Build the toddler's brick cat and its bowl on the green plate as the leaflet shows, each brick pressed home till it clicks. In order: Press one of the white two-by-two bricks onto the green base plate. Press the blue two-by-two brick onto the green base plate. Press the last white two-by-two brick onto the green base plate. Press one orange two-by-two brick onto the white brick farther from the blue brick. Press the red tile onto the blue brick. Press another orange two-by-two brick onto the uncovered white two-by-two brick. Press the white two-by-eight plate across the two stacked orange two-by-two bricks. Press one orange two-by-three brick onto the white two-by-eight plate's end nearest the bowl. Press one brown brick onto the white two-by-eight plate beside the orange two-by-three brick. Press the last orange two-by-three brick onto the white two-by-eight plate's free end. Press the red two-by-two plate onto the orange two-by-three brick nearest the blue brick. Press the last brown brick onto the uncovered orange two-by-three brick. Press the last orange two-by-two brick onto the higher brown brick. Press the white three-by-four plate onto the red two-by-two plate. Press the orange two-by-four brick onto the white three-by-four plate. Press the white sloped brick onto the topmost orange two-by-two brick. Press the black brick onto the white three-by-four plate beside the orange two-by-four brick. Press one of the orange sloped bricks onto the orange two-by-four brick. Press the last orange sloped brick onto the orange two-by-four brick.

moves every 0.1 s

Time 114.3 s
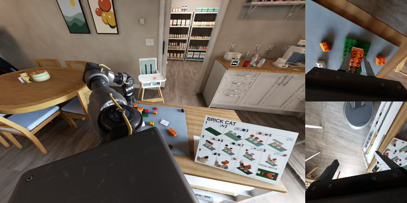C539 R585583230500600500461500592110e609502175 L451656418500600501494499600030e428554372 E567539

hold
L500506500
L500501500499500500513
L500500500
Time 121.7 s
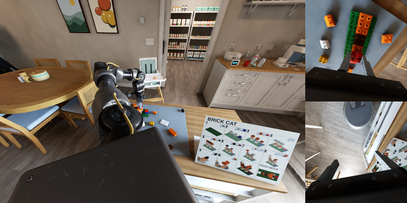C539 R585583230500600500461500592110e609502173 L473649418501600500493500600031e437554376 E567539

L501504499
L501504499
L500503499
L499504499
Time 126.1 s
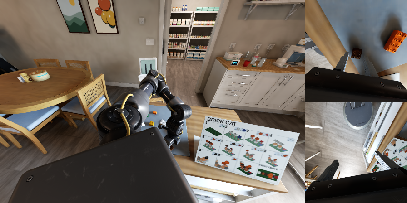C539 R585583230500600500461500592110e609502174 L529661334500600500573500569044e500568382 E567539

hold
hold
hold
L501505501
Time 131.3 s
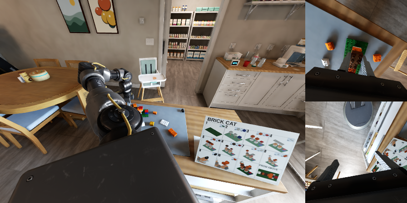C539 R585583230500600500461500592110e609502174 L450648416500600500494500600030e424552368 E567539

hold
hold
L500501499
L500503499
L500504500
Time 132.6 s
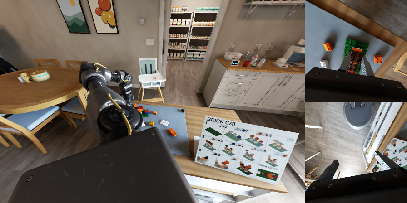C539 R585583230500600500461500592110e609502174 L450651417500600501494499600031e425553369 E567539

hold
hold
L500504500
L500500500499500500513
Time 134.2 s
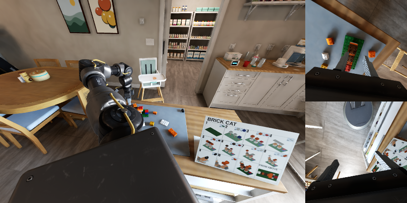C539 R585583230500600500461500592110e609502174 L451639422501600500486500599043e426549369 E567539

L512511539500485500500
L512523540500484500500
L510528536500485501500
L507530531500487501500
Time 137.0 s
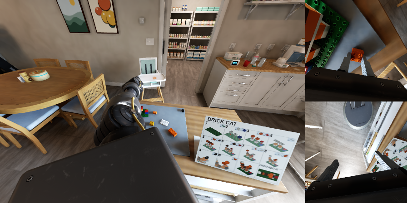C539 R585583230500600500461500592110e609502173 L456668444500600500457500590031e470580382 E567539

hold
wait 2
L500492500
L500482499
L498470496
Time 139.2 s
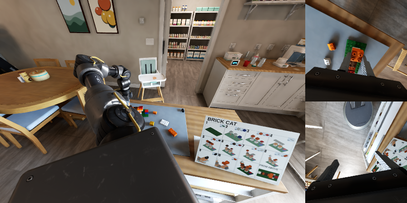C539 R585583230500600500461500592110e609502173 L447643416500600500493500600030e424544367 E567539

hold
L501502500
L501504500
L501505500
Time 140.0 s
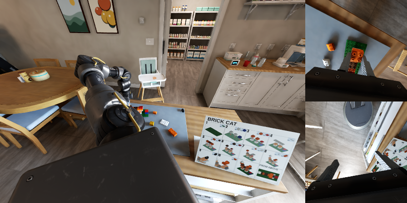C539 R585583230500600500461500592110e609502173 L448645416500600500493500600030e424545368 E567539

L500506500
L500507500
L500508500
hold
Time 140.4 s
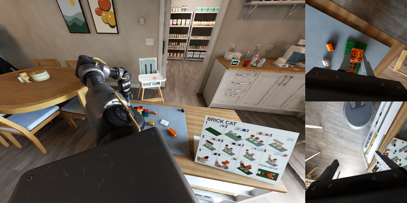C539 R585583230500600500461500592110e609502174 L447646416500600501493499600030e425545368 E567539

hold
hold
L500504500
L500500500500501500513
hold
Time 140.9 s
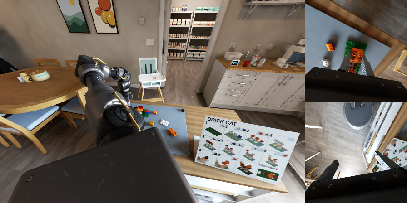C539 R585583230500600500461500592110e609502173 L447646416500600500494500600030e424545368 E567539

hold
hold
hold
hold
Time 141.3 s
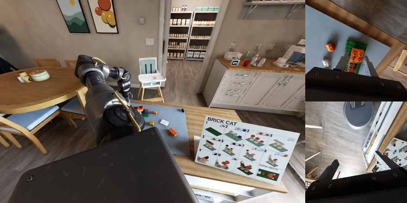C539 R585582230500600500461500592110e609502173 L447646416500600500494500600043e424545367 E567539

hold
hold
L501491499
L503482499500500500516
L510473496500501500500
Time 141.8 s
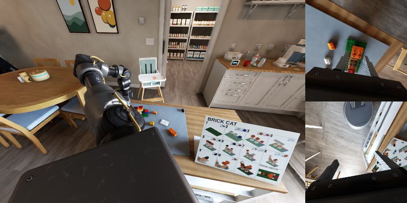C539 R585582230500600500461500592110e609502173 L448641415500600500494500600046e424544367 E567539

L520471492500502500500
L535481487500506500500
L546496484499510500500
L552507482499512500500
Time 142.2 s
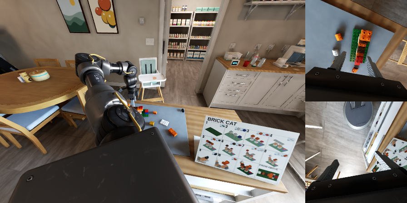C539 R585582230500600500461500592110e609502174 L464635410500600500504500600059e425542368 E567539

L551513482500512500500
L550517482500512500500
L549519482500511500500
L549520482500511500500
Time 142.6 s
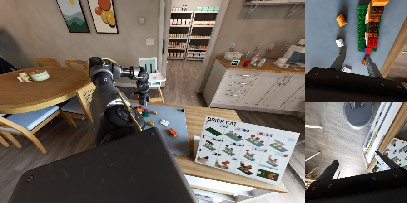C539 R585582230500600500461500592110e609502173 L485642403500600501521499598059e435548374 E567539

L549520482500512500500
L549520483499512500500
L548521483500511500500
L548521483500511500500
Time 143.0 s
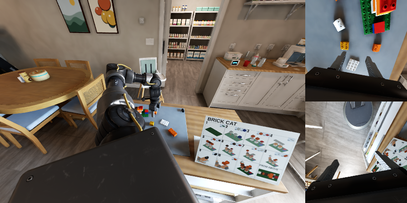C539 R585583230500600500461500592110e609502173 L506651395500600500537500593059e450558381 E567539

L547521483500511500500
L542519485500509499500
L536517486500507499500
L525514490500504500500e524511502
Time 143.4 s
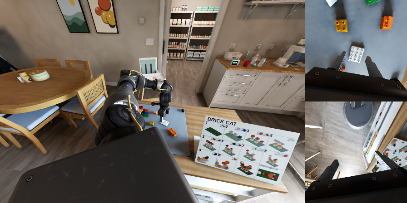C539 R585583230500600500461500592110e609502173 L522659389500600500549500587059e465567384 E567539

L515510494500502500500
L507505498
hold
hold
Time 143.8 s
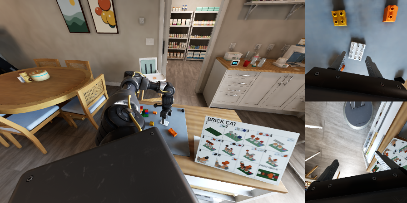C539 R585583230500600500461500592110e609502173 L525661388500600500549500587059e470569384 E567539

hold
L499507501
L499513502
L499515501
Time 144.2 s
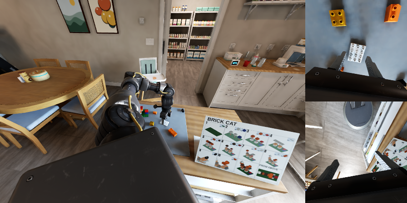C539 R585583230500600500461500592110e609502173 L525665389500600500549500587059e470570384 E567539

L499513501
L499512500
L500510500
L500506500
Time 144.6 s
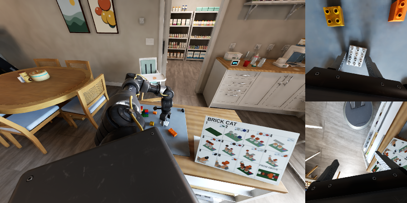C539 R585583230500600500461500592110e609502173 L525670389500600500549500587059e471572384 E567539

hold
hold
L500500500500499500460
L500500500500499500460
L500499499500500500460
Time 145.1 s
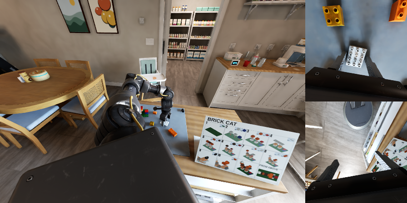C539 R585583230500600500461500592110e609502173 L525670389500600500549500587053e471573383 E567539

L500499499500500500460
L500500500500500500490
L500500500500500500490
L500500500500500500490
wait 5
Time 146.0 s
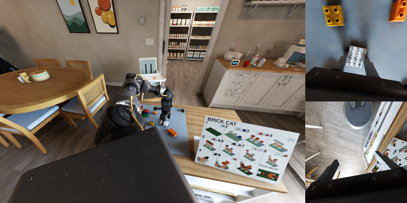C539 R585583230500600500461500592110e609502173 L525670389500600500549500587047e471573383 E567539

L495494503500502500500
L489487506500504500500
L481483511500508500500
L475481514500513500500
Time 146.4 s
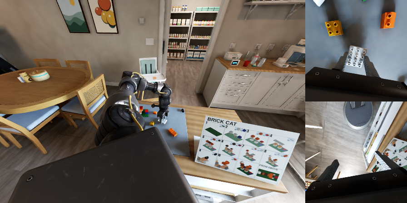C539 R585583230500600500461500592110e609502173 L519665393500600500556500583047e467570384 E567539

L471479516500517500500
L470479517500519500500
L469479518500520500500
L469479518500520500500
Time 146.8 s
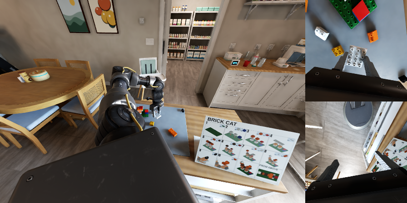C539 R585583230500600500461500592110e609502173 L506656400500600500577500564047e455562382 E567539

L469479518500519500500
L470479518500519500500
L469480518500520500500
L469481518500520501500
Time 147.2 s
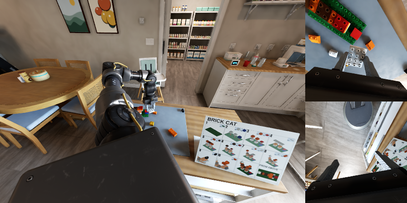C539 R585583230500600500461500592110e609502173 L493647407500600500592500540047e446555379 E567539

L469482518500520501500
L470484518501519500500
L469489517500519500500
L471496516500517500500e488496495
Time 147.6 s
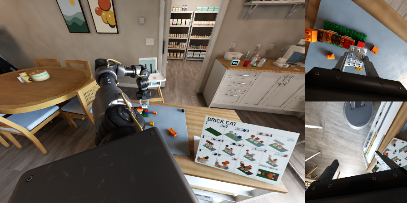C539 R585583230500600500461500592110e609502173 L480642415500600500599500513047e439551377 E567539

L479507512500511500500
L489515507
L496515503
L499510501
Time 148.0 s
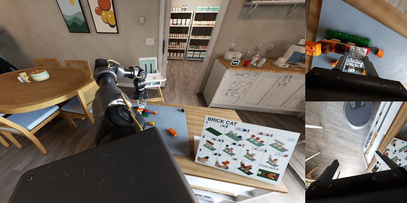C539 R585582230500600500461500592110e609502173 L476646417500600500600500506047e439551376 E567539

L500505499
L500502499
hold
hold
hold
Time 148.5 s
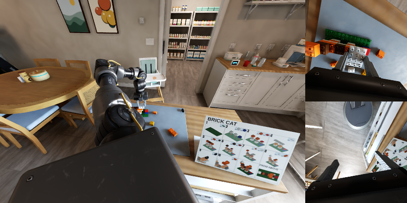C539 R585582230500600500461500592110e609502173 L476647417500600500600500506047e439551377 E567539

L501502500
L500504500500501500500
L500505500
L500504500
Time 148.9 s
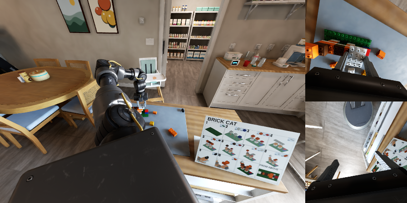C539 R585582230500600500461500592110e609502173 L476649418500600500600500506047e440552377 E567539

L500504500
L500504499
L500505499
L500507499
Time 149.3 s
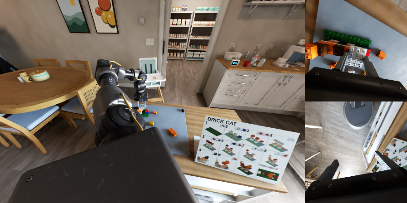C539 R585582230500600500461500592110e609502174 L476650418500600500600500506047e440552377 E567539

L500510500
L500510500
L500510500
hold
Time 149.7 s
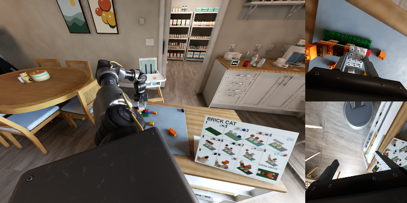C539 R585583230500600500461500592110e609502174 L476651419500600500600500506047e440553378 E567539

hold
L500505500
L500501500499500500513
L500500500
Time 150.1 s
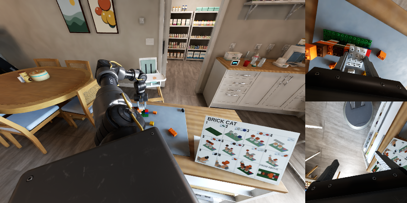C539 R585582230500600500461500592110e609502173 L476650417500600500600500506048e440552377 E567539

hold
hold
hold
hold
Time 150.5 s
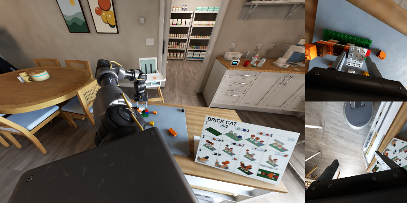C539 R585582230500600500461500592110e609502173 L476650418500600500600500506060e440552377 E567539

hold
L501493499
L505486496
L514484488501498500500
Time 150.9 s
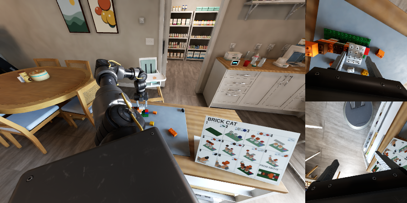C539 R585582230500600500461500592110e609502173 L477647416500600500600500506060e439551376 E567539

L524487479501495500484
L532493471500492500500
L537500468499489500500
L540505466499488500500
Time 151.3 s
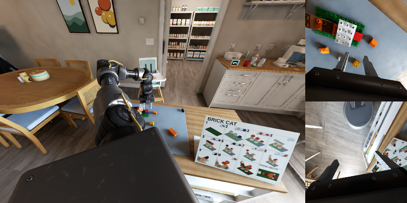C539 R585582230500600500461500592110e609502173 L491645405500600500598500519044e441552378 E567539

L540507466500488500500
L540508466500489500500
L539508466499489500500
L540509466499488500500
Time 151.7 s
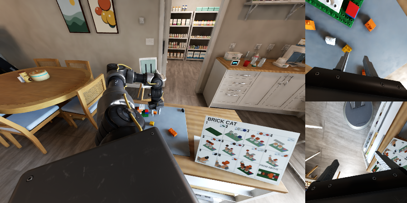C539 R585582230500600500461500592110e609502173 L508648390500600500594500535044e450558381 E567539

L539510466500488500500
L539511466500488500500e536516507
L539511466500488500500e539514506
L538511467500489500500e542514504
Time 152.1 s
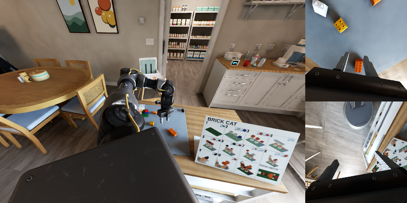C539 R585582230500600500461500592110e609501173 L524653376500600500586500551044e466565384 E567539

L537512468500489500500e544512502
L533513472500491500500e541505501
L527513477500494500500e535502500
L516513485500497500500e522503499
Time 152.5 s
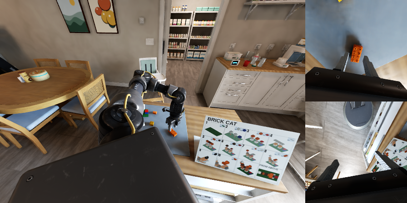C539 R585583230500600500461500592110e609502173 L537658365500600500580500560044e483568385 E567539

L508512493
L502508497
hold
hold
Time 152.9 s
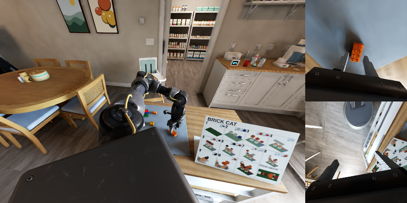C539 R585583230500600500461500592110e609502173 L538661364500600501580500560044e487570384 E567539

hold
L500505501
L499510503
L499512502499499500500
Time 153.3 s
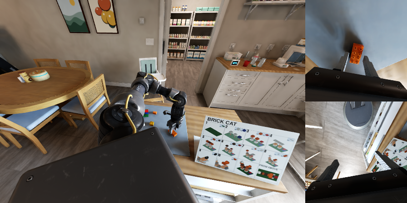C539 R585583230500600500461500592110e609502174 L538664365500600500580500560044e486571384 E567539

L500510501
L500509500
L500508500
L500505500
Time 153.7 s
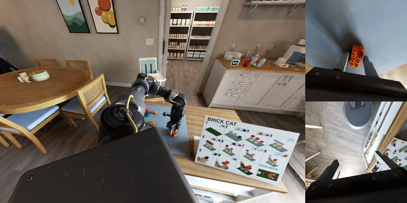C539 R585583230500600500461500592110e609502173 L538668365500600500579501561044e487573384 E567539

hold
hold
L500500500500500499460
L500500500500500499460
L500500499500500500460
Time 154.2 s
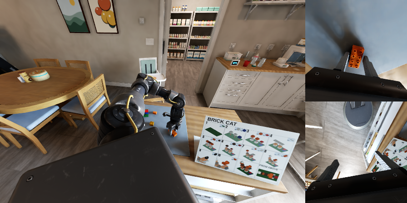C539 R585583230500600500461500592110e609502173 L538668365501600500579500561036e486573383 E567539

L500500499500500500464
hold
hold
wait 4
L499492501
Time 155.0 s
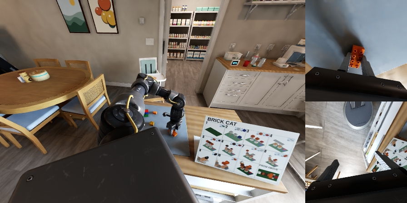C539 R585583230500600500461500592110e609502173 L538668365501600500579500561030e486573384 E567539

L496485504
L488479510500502500500
L478477517500505501500
L470478524500507500500
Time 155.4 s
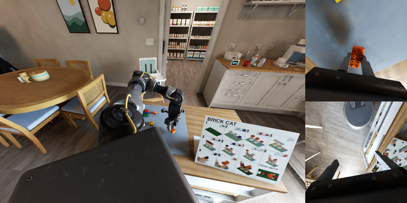C539 R585583230500600500461500592110e609502173 L533660369500600500581500558030e479569385 E567539

L464480529500509500500
L462482531500511500500
L462482532500511500500
L462483532500511500500
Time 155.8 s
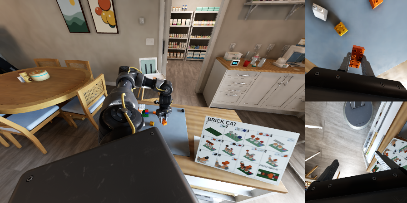C539 R585583230500600500461500592110e609502173 L518652381501600499589500546030e462562384 E567539

L461484532500511500500
L461485531501511501500
L461485532501511501500
L462486532500512500500
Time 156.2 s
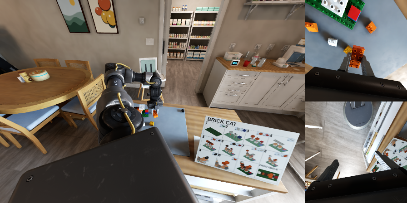C539 R585583230500600500461500592110e609502173 L502646395500600500595500531030e447556380 E567539

L461487533500512500500
L460488532500512500500e478494491
L460489532500511500500e483496492
L464492529501510500500
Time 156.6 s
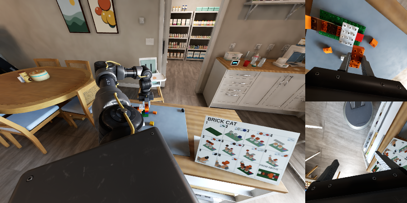C539 R585582230500600500461500592110e609502173 L485640408500600499599500514030e438553376 E567539

L468496527501509500500
L476504520
L485510512500502501500
L494511505
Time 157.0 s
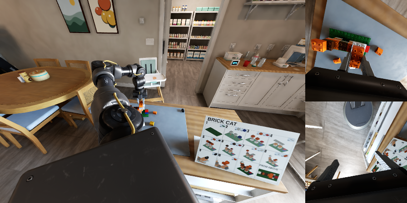C539 R585583230500600500461500592110e609502173 L474642417500600499600500506030e436552375 E567539

L499508502
L500505500
L500502499
hold
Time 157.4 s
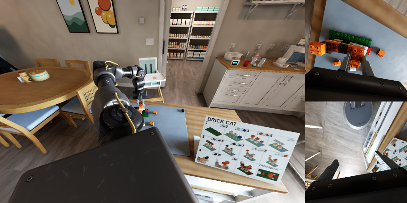C539 R585583230500600500461500592110e609502173 L474644417500600500600500506030e437553375 E567539

hold
L500500500
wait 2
L500502500
L500504500
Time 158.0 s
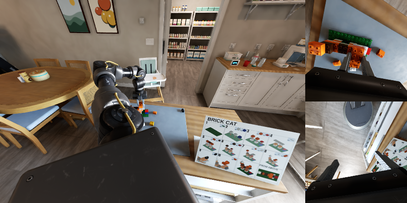C539 R585583230500600500461500592110e609502173 L474645418500600500600500506030e437553376 E567539

L500504500
L500503500
L500503499
L500504499
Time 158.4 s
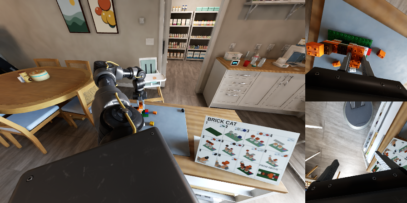C539 R585583230500600500461500592110e609502173 L474646417500600499600500506030e437553376 E567539

L500506500
L500509500
L500512500
L500515500
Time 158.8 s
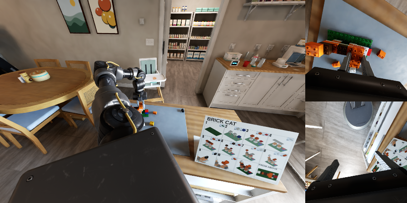C539 R585583230500600500461500592110e609502175 L474647419500600501600500506031e438553377 E567539

hold
hold
L500506500
L500501500499501500513
L500500500
